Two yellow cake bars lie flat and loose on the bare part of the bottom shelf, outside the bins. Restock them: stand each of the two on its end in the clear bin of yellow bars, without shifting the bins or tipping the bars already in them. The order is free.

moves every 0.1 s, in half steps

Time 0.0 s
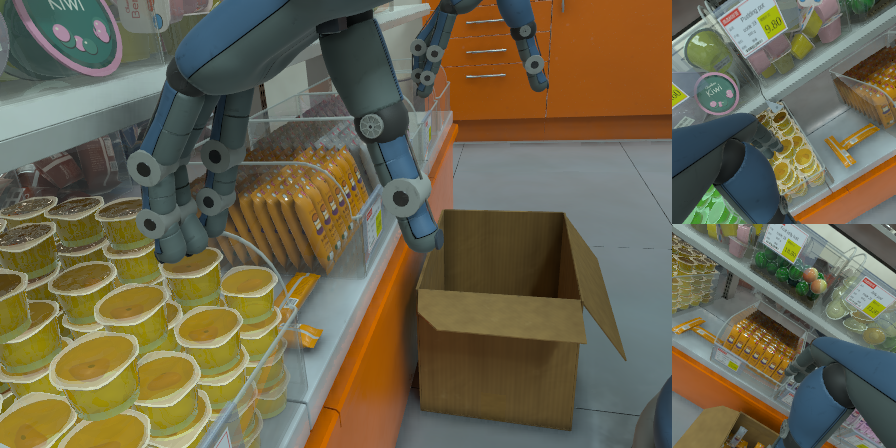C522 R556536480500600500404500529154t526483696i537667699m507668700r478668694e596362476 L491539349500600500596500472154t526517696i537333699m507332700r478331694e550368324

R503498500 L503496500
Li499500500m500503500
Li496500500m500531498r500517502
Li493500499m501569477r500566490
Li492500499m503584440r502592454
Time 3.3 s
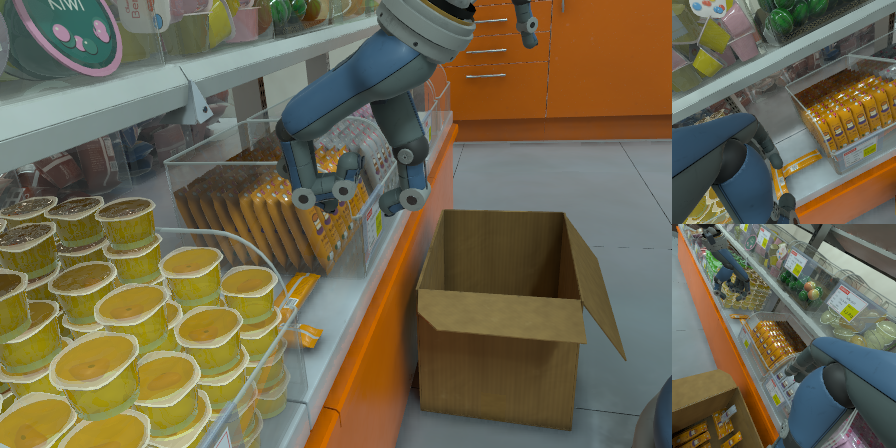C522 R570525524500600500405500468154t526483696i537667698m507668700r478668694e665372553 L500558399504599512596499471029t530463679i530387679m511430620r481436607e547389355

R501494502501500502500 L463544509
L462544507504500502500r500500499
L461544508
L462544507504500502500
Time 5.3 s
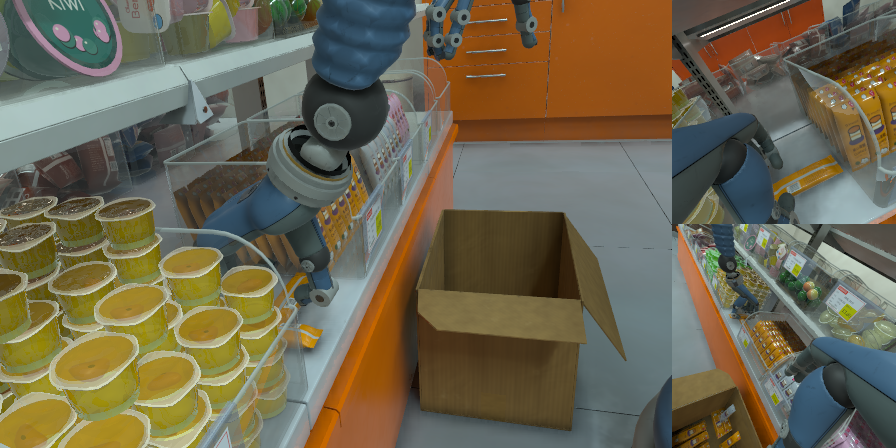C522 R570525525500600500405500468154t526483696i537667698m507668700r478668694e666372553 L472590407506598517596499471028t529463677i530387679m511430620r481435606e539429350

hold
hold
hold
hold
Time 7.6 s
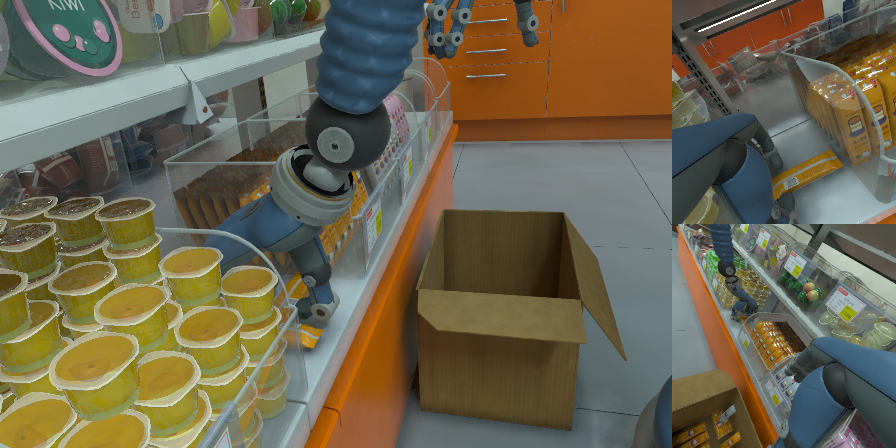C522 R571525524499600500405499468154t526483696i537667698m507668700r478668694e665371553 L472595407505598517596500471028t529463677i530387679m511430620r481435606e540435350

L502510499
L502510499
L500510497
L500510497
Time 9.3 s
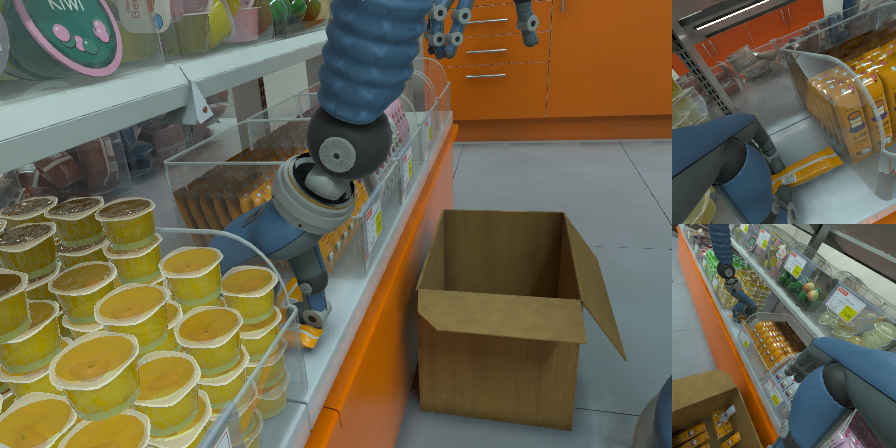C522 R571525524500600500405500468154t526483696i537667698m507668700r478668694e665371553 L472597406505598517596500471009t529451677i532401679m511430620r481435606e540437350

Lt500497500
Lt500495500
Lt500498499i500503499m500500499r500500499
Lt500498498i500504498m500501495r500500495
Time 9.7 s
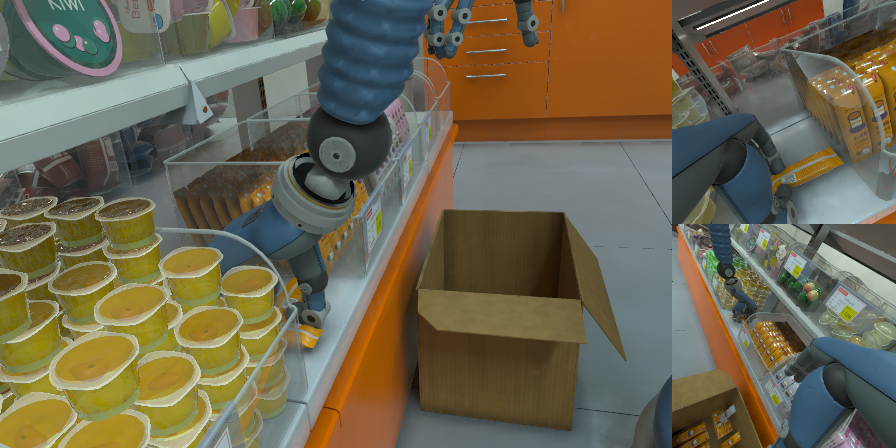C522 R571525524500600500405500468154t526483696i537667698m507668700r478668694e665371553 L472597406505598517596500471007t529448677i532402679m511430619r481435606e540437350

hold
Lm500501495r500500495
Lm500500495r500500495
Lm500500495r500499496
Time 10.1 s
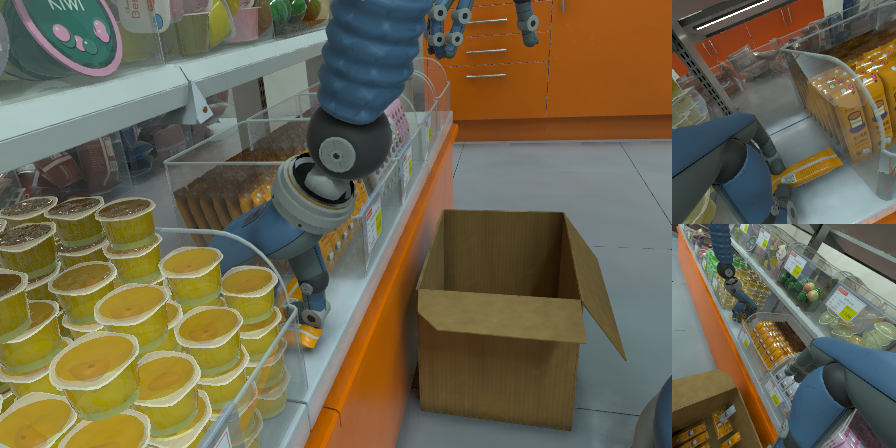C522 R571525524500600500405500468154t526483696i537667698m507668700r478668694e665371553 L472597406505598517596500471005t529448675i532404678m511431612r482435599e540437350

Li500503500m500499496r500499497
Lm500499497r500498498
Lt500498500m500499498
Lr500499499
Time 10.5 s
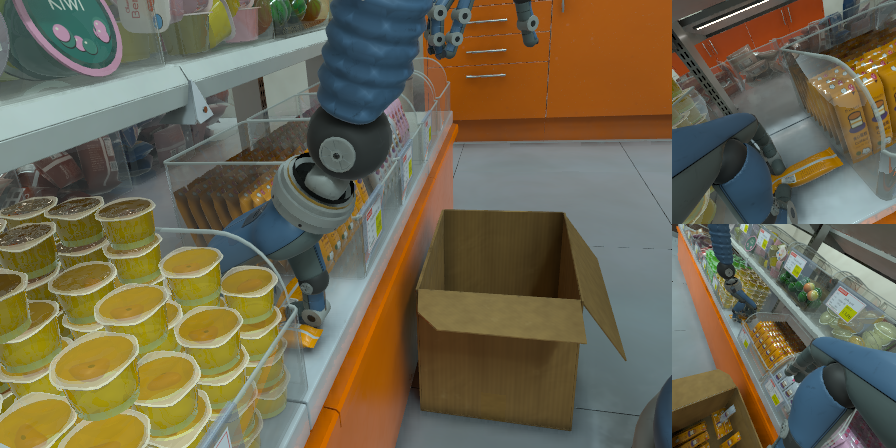C522 R571525524500600500405500468154t526483696i537667698m507668700r478668694e665371553 L472597406505598517596500471005t529448675i532405678m511430608r481433596e540437350

Li500503499
hold
Lm500500501r500501501
L503496498i500501500m500500503r500501503
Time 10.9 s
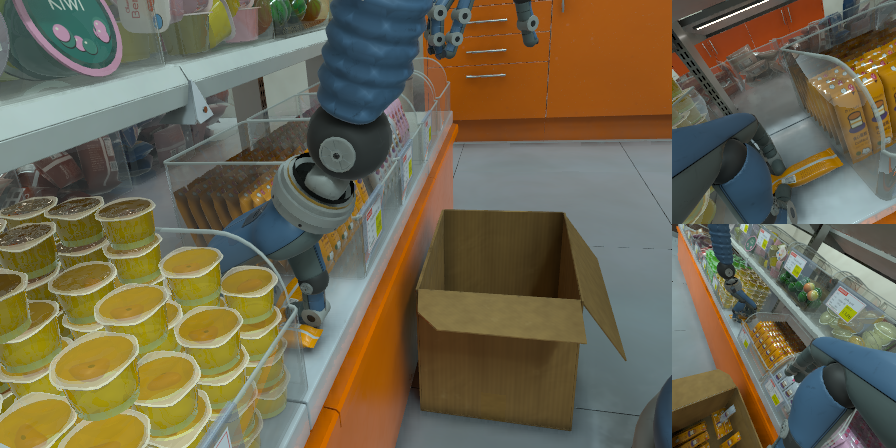C522 R571525524500600500405500468154t526483696i537667698m507668700r478668694e665371553 L472597406505598517596500471005t529448676i532405678m511430608r481433596e540437350

L503492498m500500504r500501504
L508486497m500500505r500501504
L511478494t500499500m500500504r500501503
L521470491498502501500m500500504r500501503
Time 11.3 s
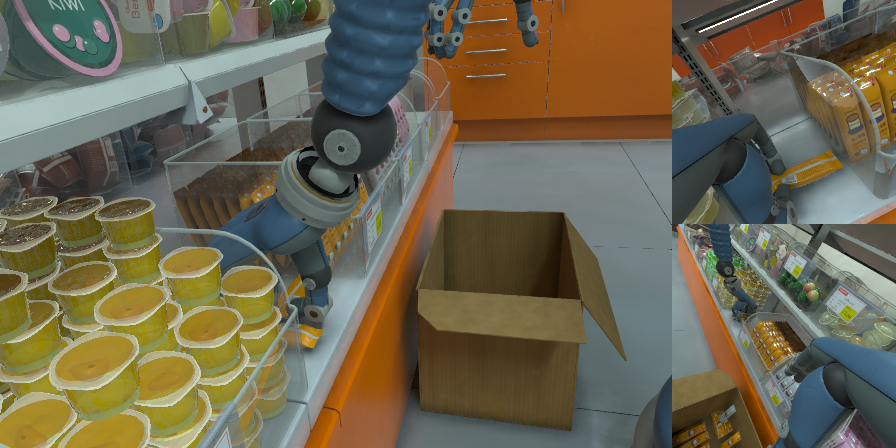C522 R571525524500600500405500468154t526483696i537667698m507668700r478668694e665371553 L473595406505598517596500471005t529449676i532405679m511430614r482435601e540434349

L530460489r500500503
L544450488498506501500m500500502
L557446485498508504500m500500502r500500502
L571442480497510505500
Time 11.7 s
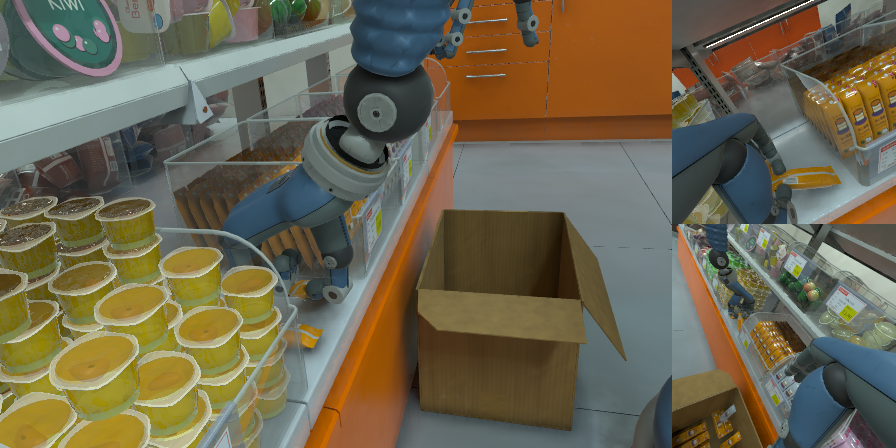C522 R571525524500600500405500468154t526483696i537667698m507668700r478668694e665371553 L481586403501599516595504468005t529449676i532405679m511430616r482435604e539423350

L581440480495512507500
L585438481494516505500m500500501
L585438489493520508500
L581438502490526513500r500500501
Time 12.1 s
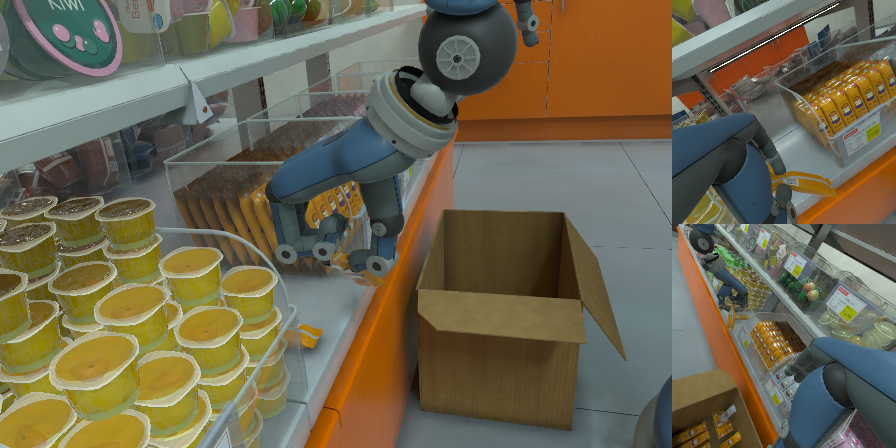C522 R571525524500600500405500468154t526483696i537667698m507668700r478668694e665371553 L494576400496599513592509461005t529449676i532405679m511430617r482435604e541409352

L573438521486532518500
R502496499 L562438543483540524500
L552438559481548530500
L546438571479554535500e538464561
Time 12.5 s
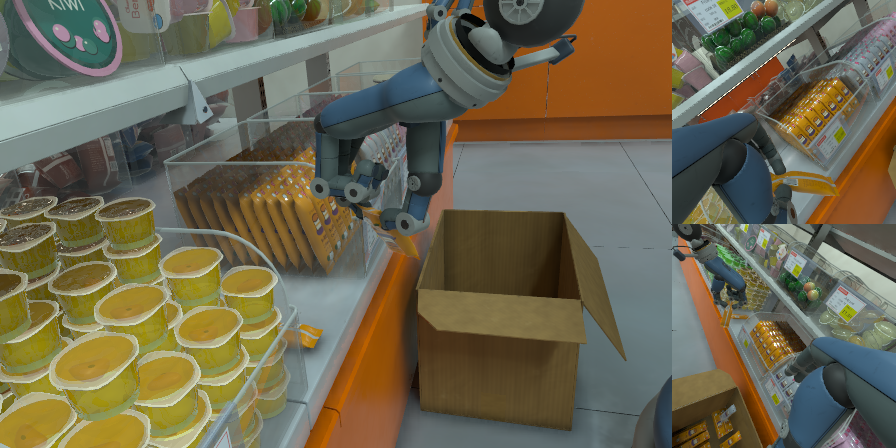C522 R571525525500600500405500468154t526483696i537667698m507668700r478668694e665372553 L506563407478597506574520436005t529449676i532405679m511430617r482435605e548399365

L544438578479556537500e522472528
L540438583480556539500m500500501e506476498
L538440587481556540500e502480493
R502496496 L535446592481558540500e505488503
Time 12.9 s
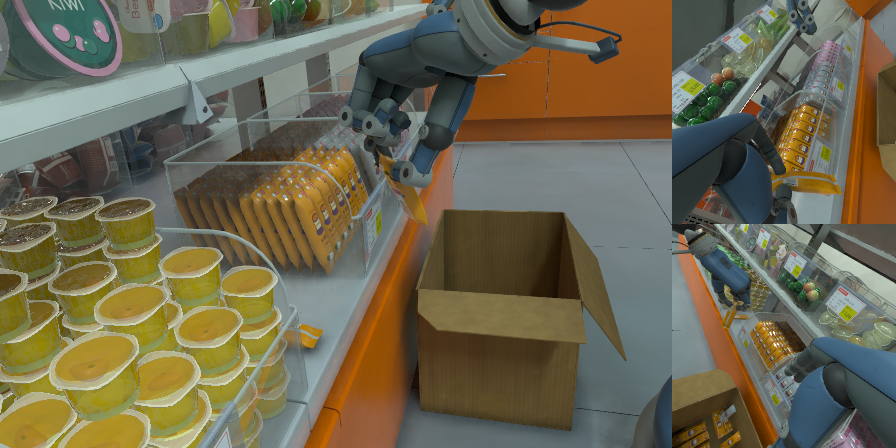C522 R571524524500600500405500468154t526483696i537667698m507668700r478668694e665371553 L512551422455589504541524412005t529449676i532405679m511431618r482435605e552393369

L532452599481558540500e502496503
L527458606483558539500e496504495
L525466613483556539500e497512502
L522470612484556538500e495520504
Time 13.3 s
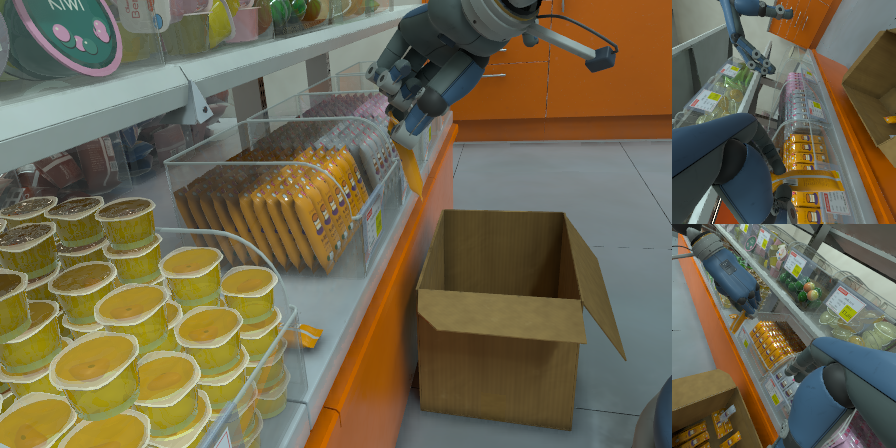C522 R571525524500600500405500468154t526483696i537667698m507668700r478668694e665371552 L516544443436576512500516401005t529449676i532405679m511431618r482435605e554392371

L520474612484554538500e492522499
L517476599486548534500e489526496
L513480584490542529500e489528496
L511482563493532521500e492520496
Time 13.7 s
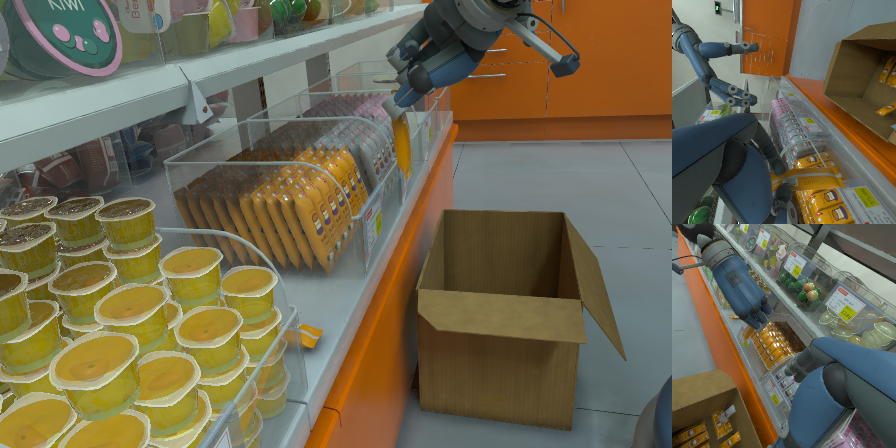C522 R570524524499600500405499468154t526483696i537667698m507668700r478668694e664371552 L517540460427564523473504404005t529449676i532405679m511431618r482435605e554394373

L508488542497522512500e489520493
L504492525499514506500e489516489
L504494512501508502500e489516489
L502496503
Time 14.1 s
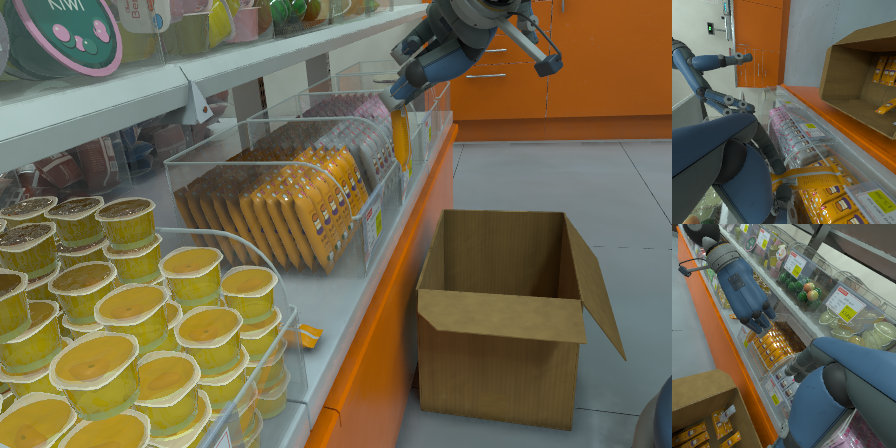C522 R571525524500600500405500468154t526483696i537667698m507668700r478668694e665371552 L518539466426560530462499407005t529449676i532405679m511431618r482435605e553395373

hold
hold
hold
hold
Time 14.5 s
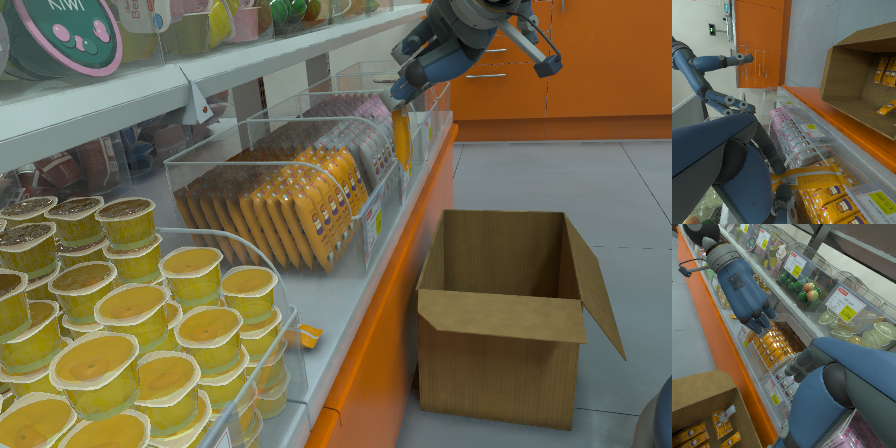C522 R571524524499600500405500468154t526483696i537667698m507668700r478668694e665371552 L518539466426560530462500407005t529449676i532405679m511431618r482435605e553395372

hold
hold
hold
hold
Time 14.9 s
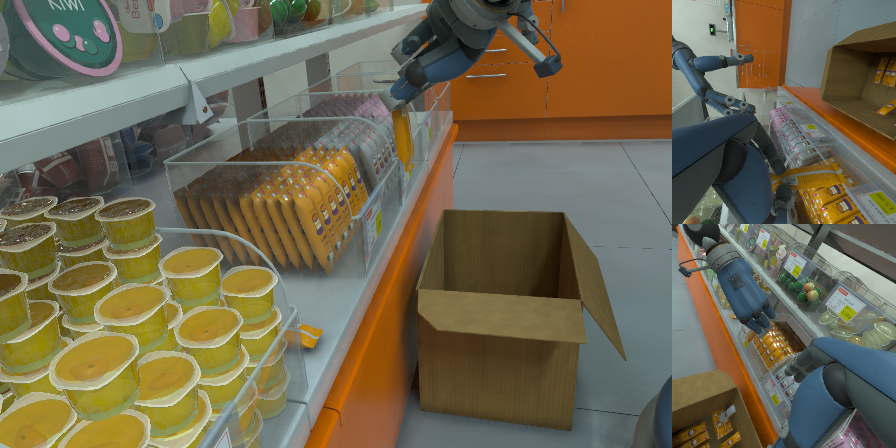C522 R571524524500600500405500468154t526483696i537667698m507668700r478668694e665371552 L518539466426560530462500407005t529449676i532405679m511431618r482435605e553396372

hold
hold
hold
hold
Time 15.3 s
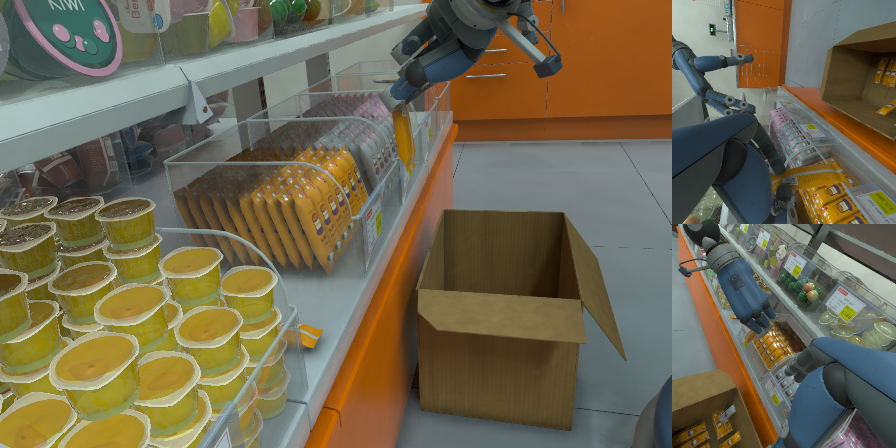C522 R571524524500600500405500468154t526483696i537667698m507668700r478668694e665371552 L518539466426560530462500407005t529449676i532405679m511431618r482435605e553396372

hold
hold
hold
hold
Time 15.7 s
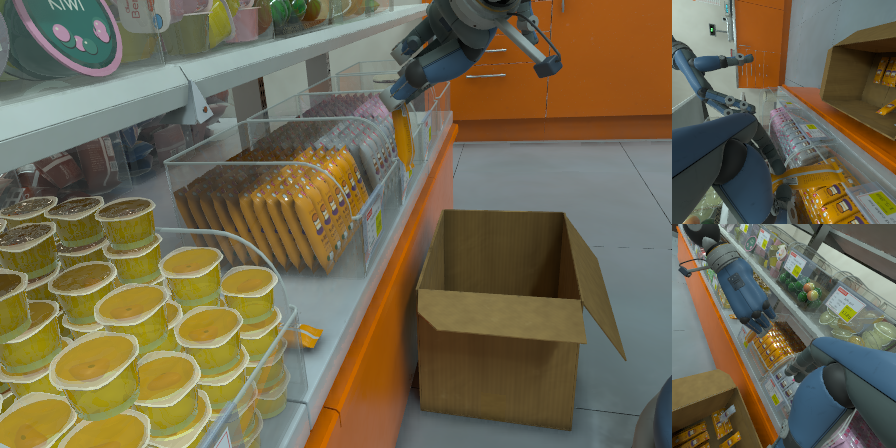C522 R571524524500600500405500468154t526483696i537667698m507668700r478668694e665371552 L518539466426560530462500407005t529449676i532405679m511431618r482435605e553396372

hold
hold
hold
hold
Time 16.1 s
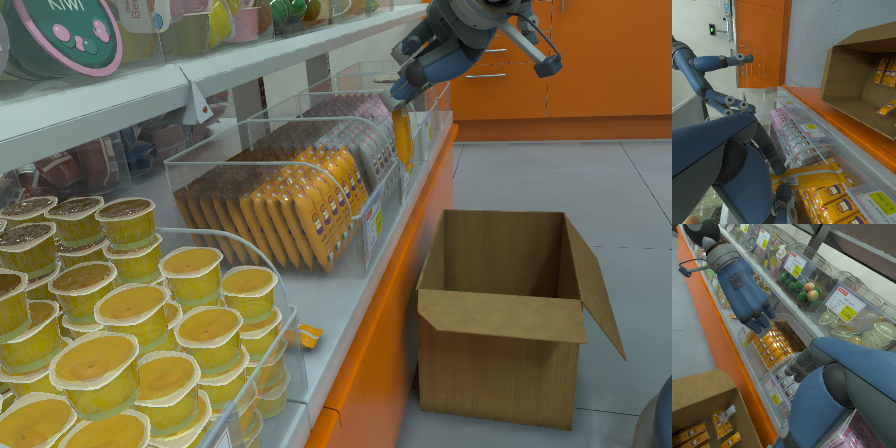C522 R571524524500600500405500468154t526483696i537667698m507668700r478668694e665371552 L518539466426560530462500407005t529449676i532405679m511431618r482435605e553396372

hold
hold
hold
hold
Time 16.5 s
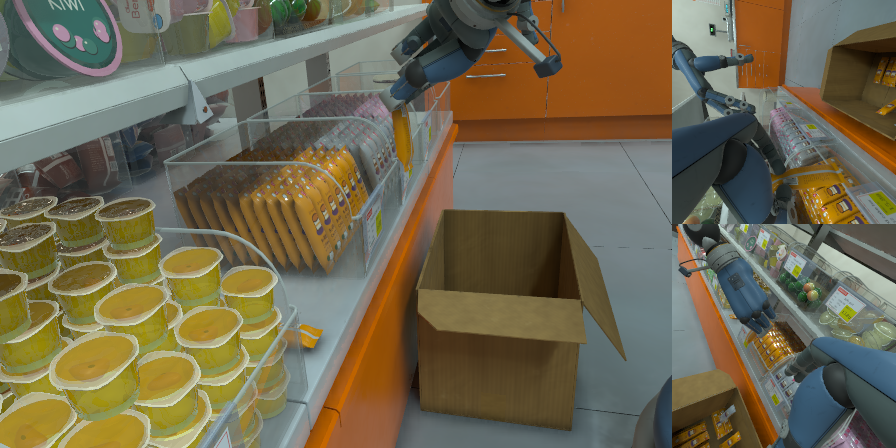C522 R571524524500600500405500468154t526483696i537667698m507668700r478668694e665371552 L518539466426560530462500407005t529449676i532405679m511431618r482435605e553396372

L494496502
L486498508503498500500
L472498520507496499500
L464498529510496497500
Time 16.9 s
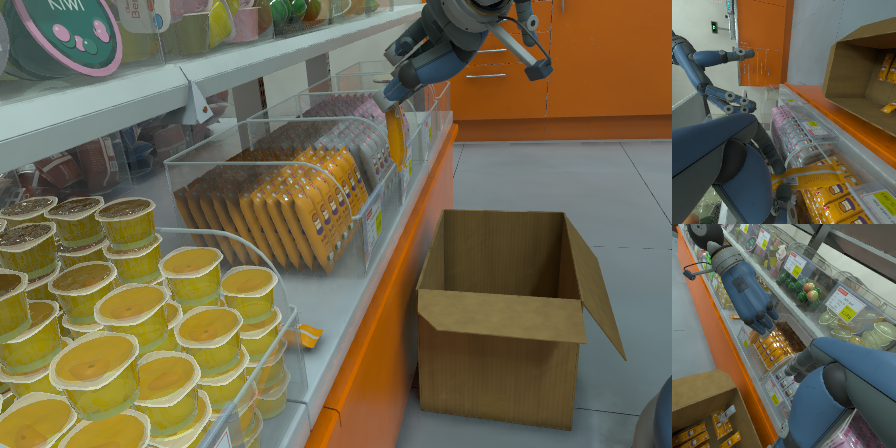C522 R571524524499600500405499468154t526483696i537667698m507668700r478668694e665371552 L515539469426560531464502407005t529449676i532405679m511431618r482435605e552397372

L452498536513494497500
L447500539515494496500
L449508538516494498500e480566488
L455518533514496499500e481574489
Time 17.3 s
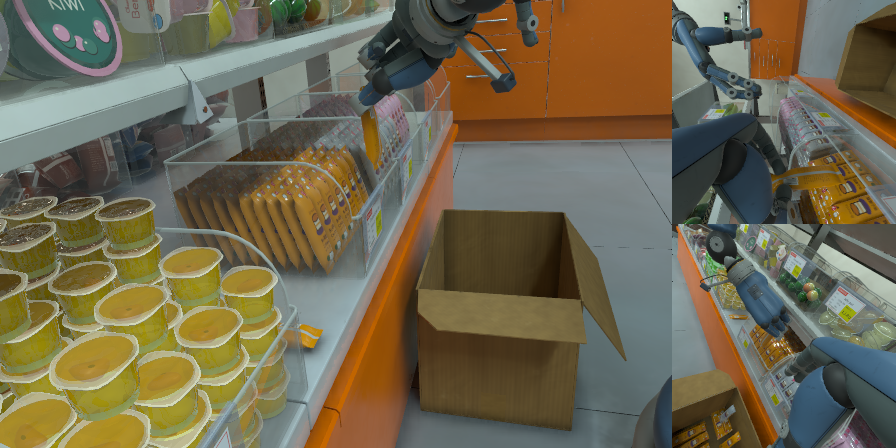C522 R570524524499600500405499468154t526483696i537667698m507668700r478668694e665371552 L505540477426559532468511406005t529449676i532405679m511431618r482435605e549405370

L466536522e485580494
L477550513507498502500e491586502
L487562506505500503500
L494566502504500505500
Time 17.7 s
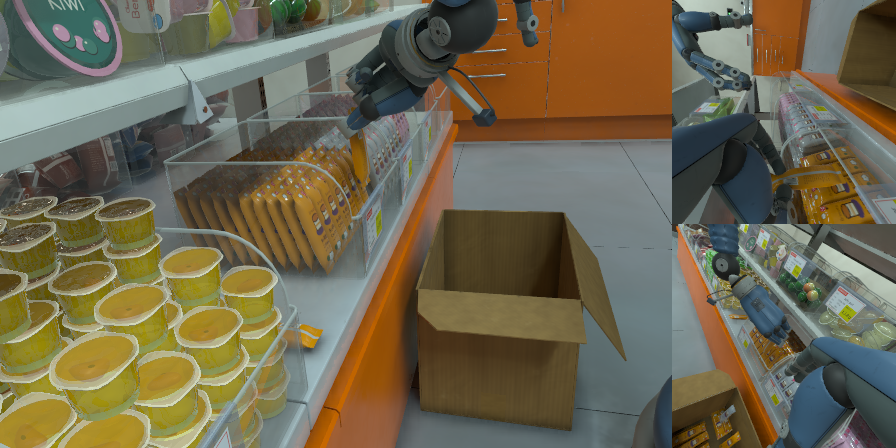C522 R571525524499600500405499468154t526483696i537667698m507668700r478668694e665371552 L500550480425557533469514406005t529449676i532405679m511431618r482435605e548418370

L494560499
L497554500502500503500
L499546498502500503500
L500544497
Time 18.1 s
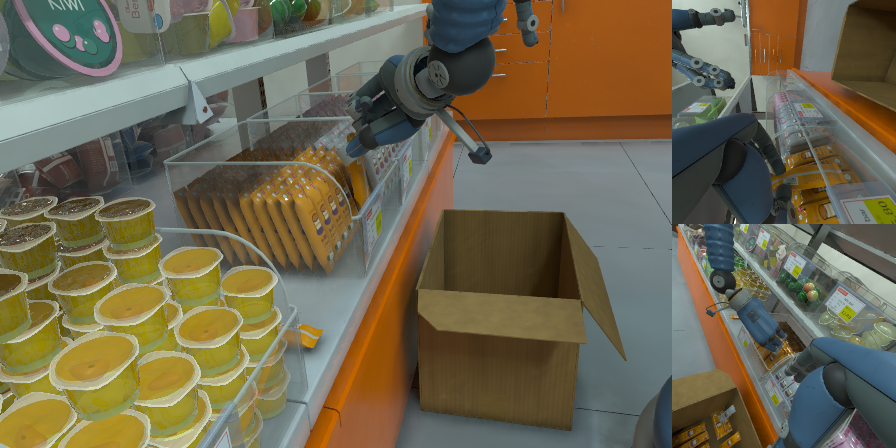C522 R571524524499600500405499468154t526483696i537667698m507668700r478668694e665371552 L499560480424556534468514406005t529449676i532405679m511431618r482435605e548430371

L500540497501500504500
L499536498
L500532500
L497528500501500502500
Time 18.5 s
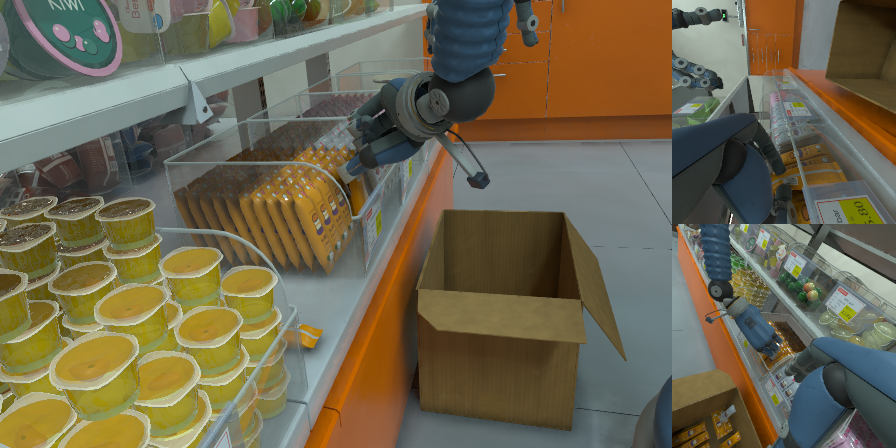C522 R571524524499600500405499468154t526483696i537667698m507668700r478668694e665371552 L498568480423554534468514406005t529449676i532405679m511431618r482435605e550438372

L494522499
L493516501
L493506501
L497502500
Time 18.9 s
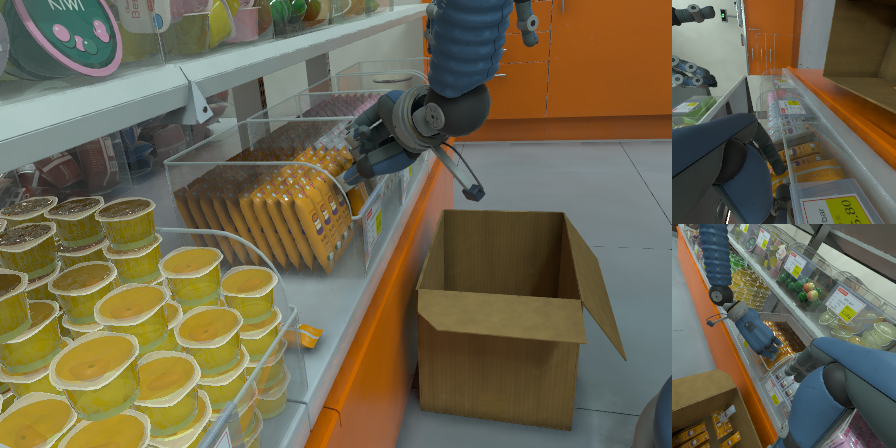C522 R570524524499600500405499468154t526483696i537667698m507668700r478668694e665371552 L497572481423554534468514406005t529449676i532405679m511431618r482435605e551443373

L499498498
hold
hold
hold
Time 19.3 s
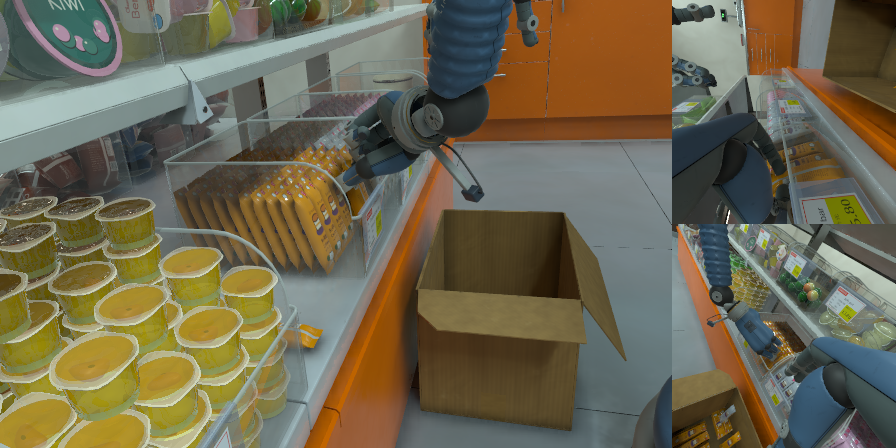C522 R571524524500600500405500468154t526483696i537667698m507668700r478668694e665371552 L497572481423554534468514406005t529449676i532405679m511431618r482435605e551443373

hold
hold
hold
hold
hold
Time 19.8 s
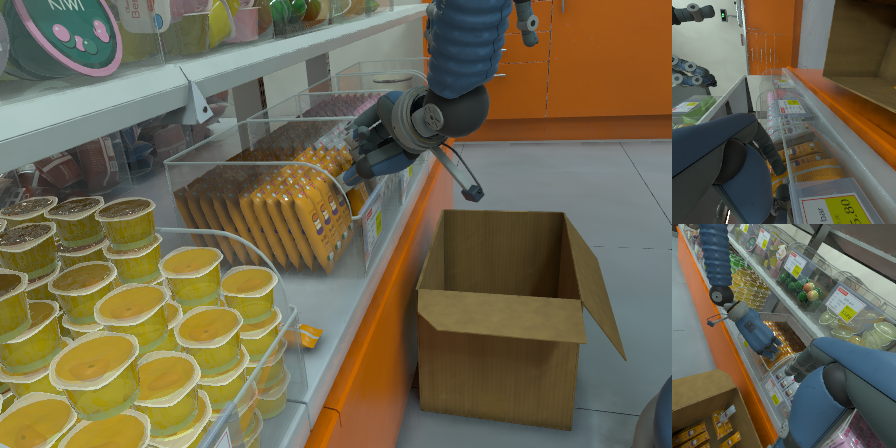C522 R571524524500600500405500468154t526483696i537667698m507668700r478668694e665371552 L497572481423554534468514406005t529449676i532405679m511431618r482435605e551443373

hold
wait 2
Lt500499500i500500499
Lt500504500i499494500r500500501
Lt500509500i498488500m500499501
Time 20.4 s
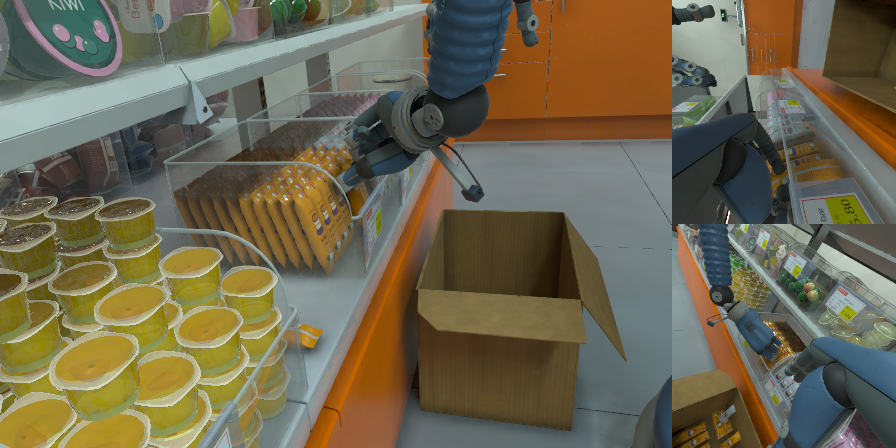C522 R571524524500600500405500468154t526483696i537667698m507668700r478668694e665371552 L497572481423554534468514406008t529450676i532402679m511430618r482435605e551443373

Lt500510500i498488500r500500501
Lt500508499i499491499m500500501
Lt500504500
Lt500501500i500499500
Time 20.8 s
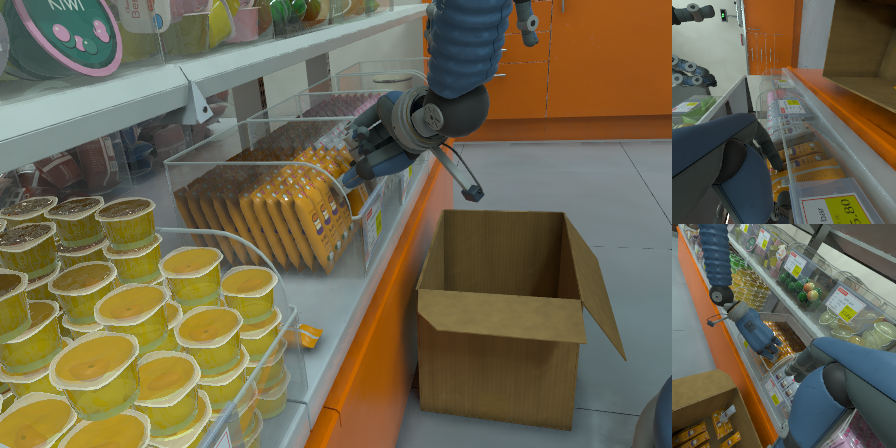C522 R571524524500600500405500468154t526483696i537667698m507668700r478668694e665371552 L497572481423554534468514406025t529460676i530390678m511430619r482435606e551443373

L503496498
hold
hold
hold
L505492496t501502501i500498501
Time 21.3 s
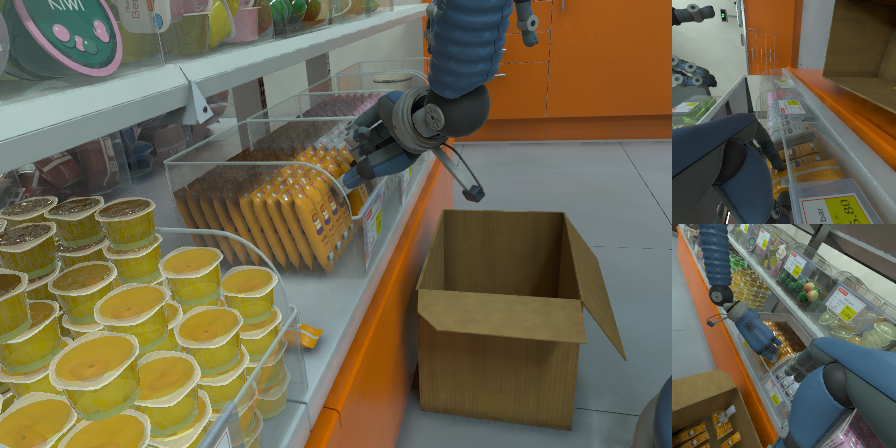C522 R571524524500600500405500468154t526483696i537667698m507668700r478668694e665371552 L497572481423554534468514406025t529460676i530389679m511430619r482435606e551443373

L509490495e499502496
L519482492t500502501e496492495
L528476490
L542468485502498499500
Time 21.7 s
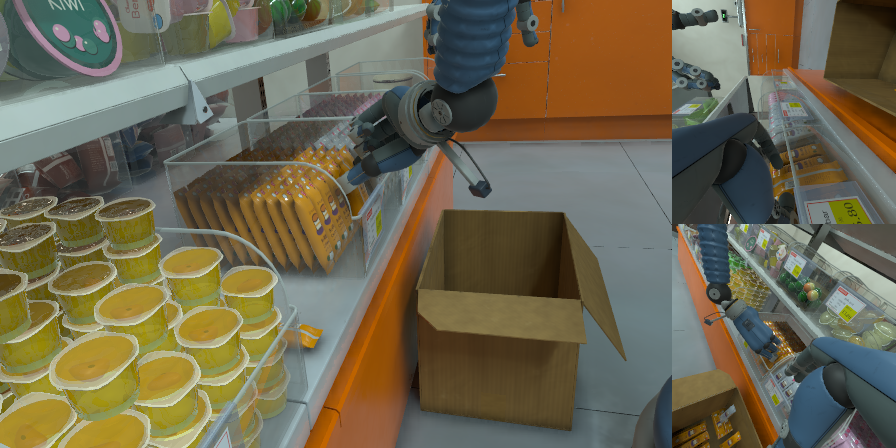C522 R571525524500600500405500468154t526483696i537667698m507668700r478668694e665371552 L500569479423554534468514406028t530462677i530388680m511430619r482435606e550440372

L548464477502494496500
L555456467507486492500
L559454456510480487500
L562452443516472482500e481470466
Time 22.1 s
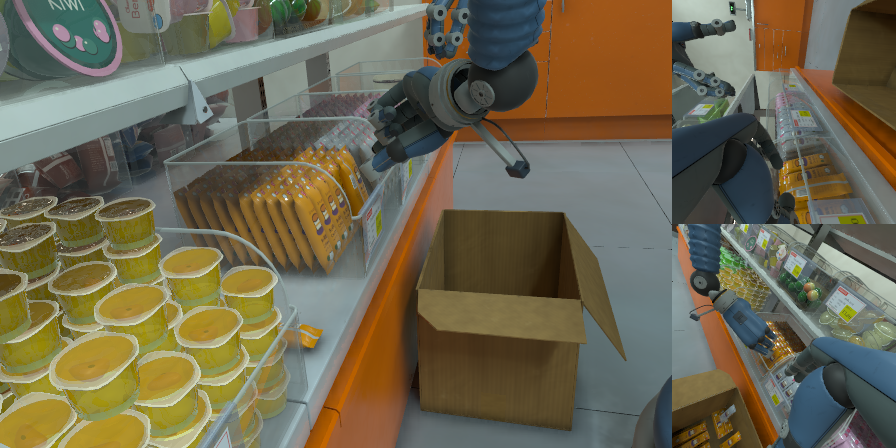C522 R571525524500600500405500468154t526483696i537667698m507668700r478668694e665371552 L510562474423556531476519405028t529463677i530388680m511430619r482435606e548432370

L556450433518466478500e477478455
L550456425521462475500
L538462419525458473500
L523478413526452469500
